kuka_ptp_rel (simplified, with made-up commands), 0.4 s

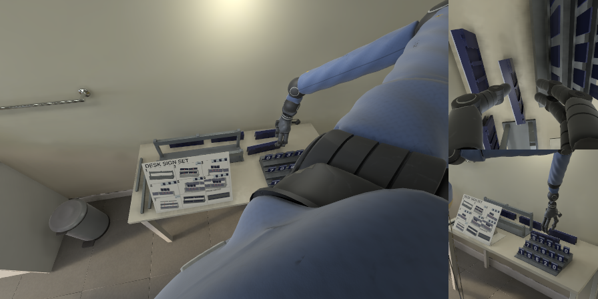R joints -17 99 -27 102 -44 0 -37, 428 -774 144, 1 1 -100, -75 66 0, 47, tips 0 -36 176, 15 34 178, -15 34 178. Torso joints 886. Base. Head -41 52. Camera 110 -61 954, 47 -40 -79, -65 -76 0

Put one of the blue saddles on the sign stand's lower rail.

PTP_REL {A1 -1.20, A2 -6.14, A3 6.62, A4 -4.10, A5 -5.91, A6 -2.28, A7 -12.91}
GRIP(47.7)
